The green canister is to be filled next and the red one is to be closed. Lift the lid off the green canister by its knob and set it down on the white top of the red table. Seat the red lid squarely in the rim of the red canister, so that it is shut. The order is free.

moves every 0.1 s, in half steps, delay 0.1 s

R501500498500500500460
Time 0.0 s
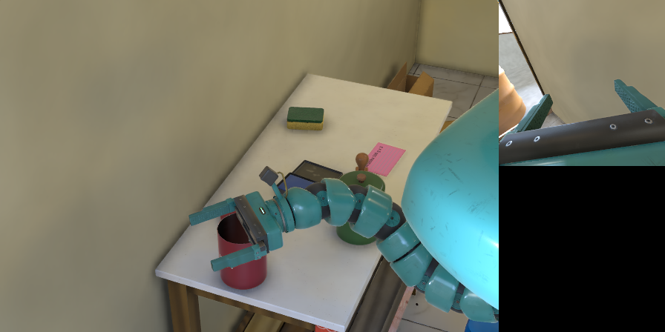C535 R468738525407511465465494593110e570761526

R501500507501502498460
R504500521501504494460
R507502549499508488500
R511506577499514482500
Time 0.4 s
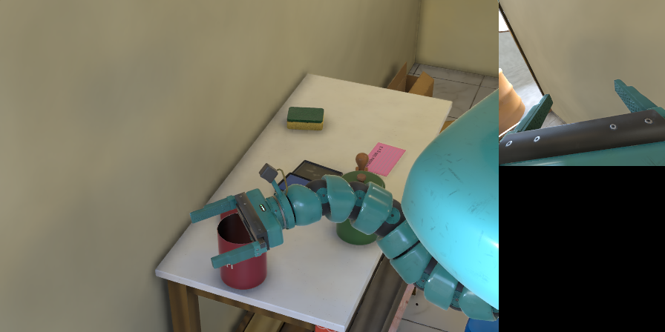C535 R469738528407513467466495594103e570761527

R514510596500518476460
R515512608500518471475e498466569
R516514612500520471500e497464575
R517520613500520471500
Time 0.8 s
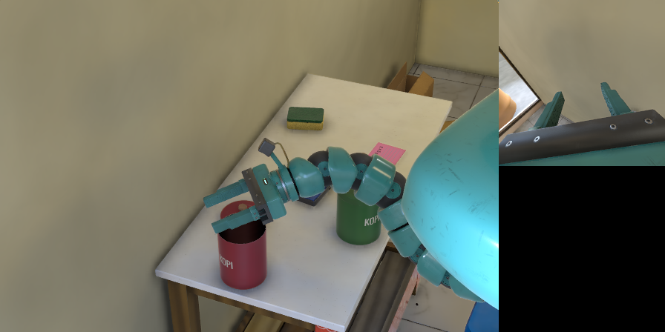C535 R471741549407530479478501597055e570756538

R519526609498520471500
R517528608498520471500
R518536607500520471500
R519542605500520471500
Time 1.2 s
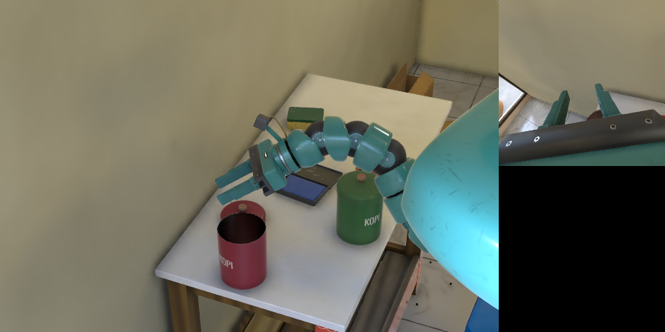C535 R475747573413548491493505600046e569748552

R519548600500520470500
R518562596500522470500
R519570590500522471500
R519580579500520471500
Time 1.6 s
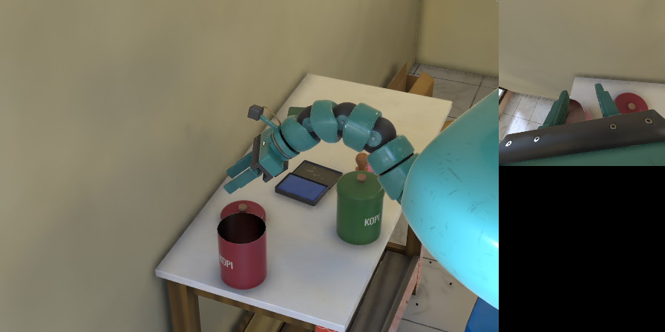C535 R479761597426567504511506599046e567741565

R517586574500520471500
R515588568500520471500
R513580563501520474500
R512572551502516477500
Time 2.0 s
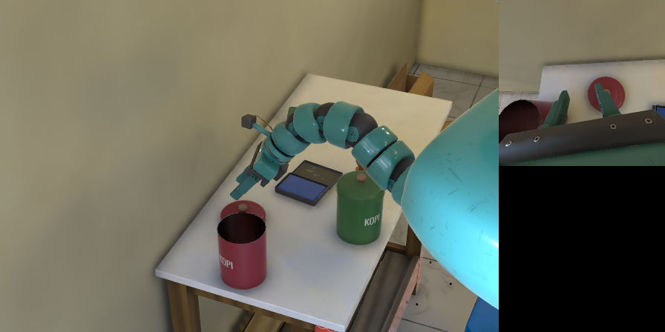C535 R483779612443581512525503597046e562738570

R506554536502512481500
R503536519501508487500
R502520505
R500506500
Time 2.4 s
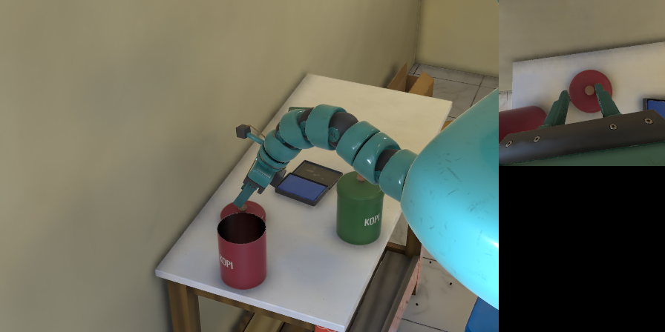C535 R484788618451586516531501595046e557735571

hold
hold
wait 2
R499498497
R498496495
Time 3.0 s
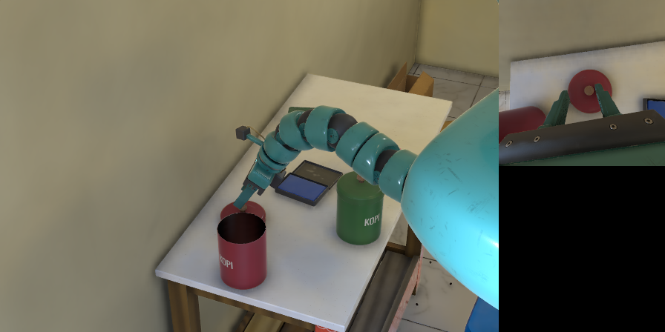C535 R484788618451586516531500595046e557735571

hold
hold
hold
R502504505500502500500
R505512513
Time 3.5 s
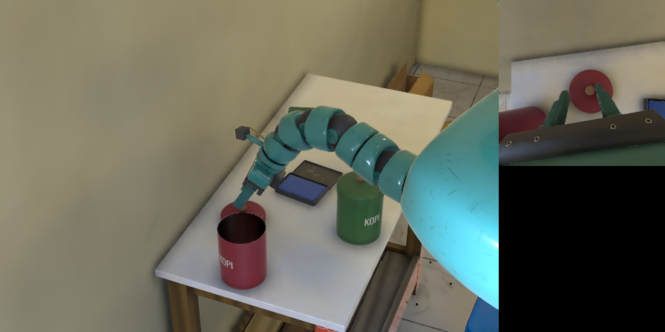C535 R484788618451586516531500595046e557736571

R503524517
R501534513500502500500
R498534505
R497530501
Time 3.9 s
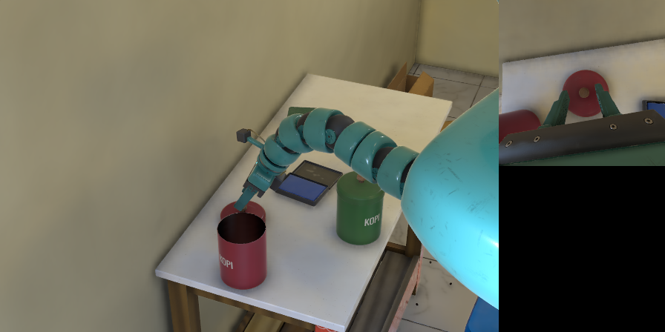C535 R484792621452586516533501595046e556735573

R498516499
R501510498
hold
R498500499501500498460
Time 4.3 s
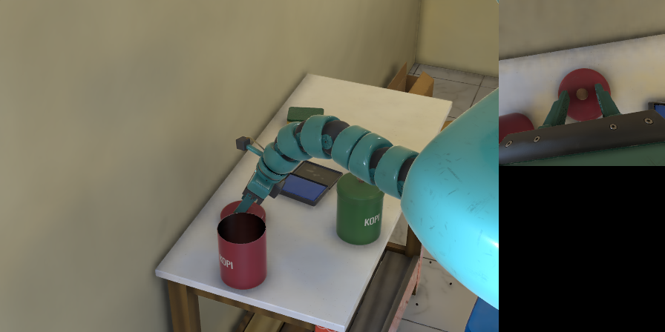C535 R484797621452586516533501594046e556735573

R498498499501500498460
R499498497502500501460
hold
R501498498500500500469
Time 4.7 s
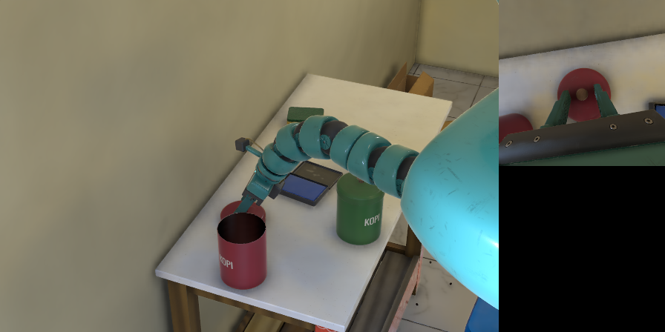C535 R484798621452586517533500594031e555735573

hold
hold
hold
hold
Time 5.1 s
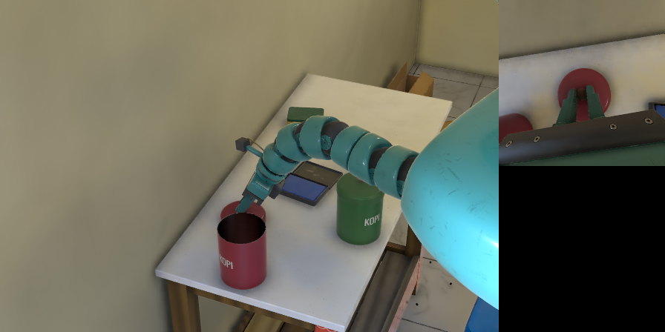C535 R484797621452586517533500594018e555735573

hold
R499494497e494490499
R499484497e494480499
R498470499e496466500
R500456500e499458502
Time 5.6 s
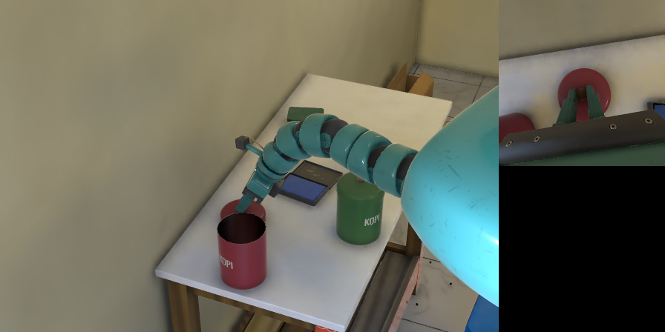C535 R484796621452586517533500594018e555734572

R501446498e499454502
R501448498e499454502
R501458498e499456502
R501460498e499458502
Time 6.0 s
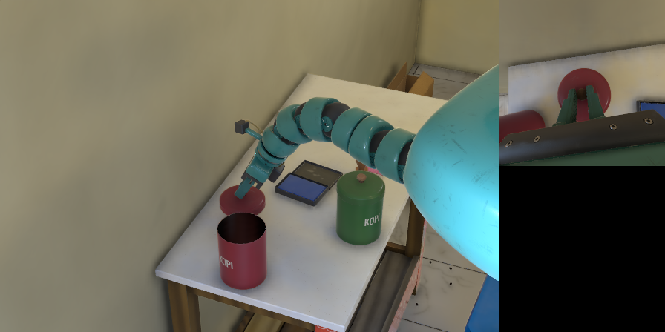C535 R484785621452586517533500594018e555725572

R501462498e499460502
R499462497e497458501
R499460497e497458501
R501460498e499460502
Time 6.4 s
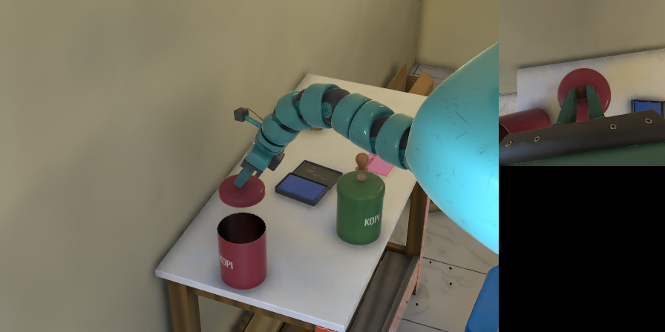C535 R484776621452586517533500594018e555715573

R501464498e499460502
R501462498e499458502
R499460497e497456501
R499468497e497458501
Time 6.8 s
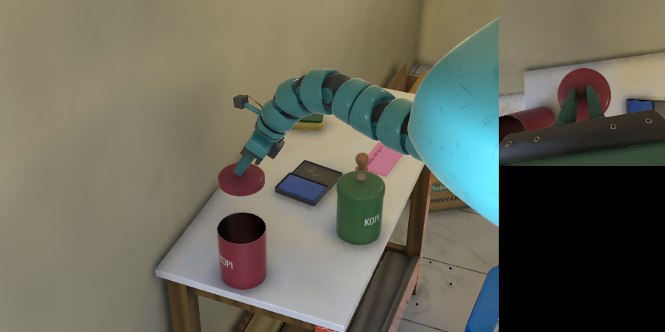C535 R484769622452586517533500594018e555709573

R499482497e497470501
Re499488502
hold
hold
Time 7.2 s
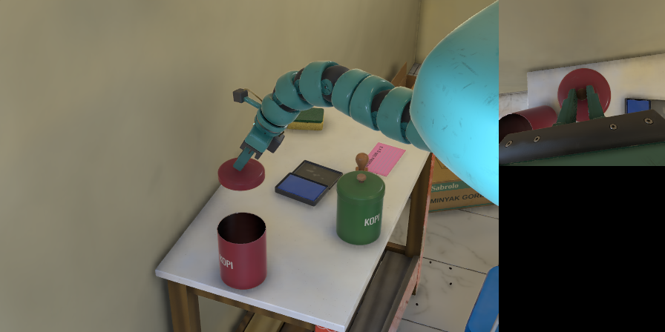C535 R484767621452586517533500594018e555703573

hold
hold
R501490494
R500482485
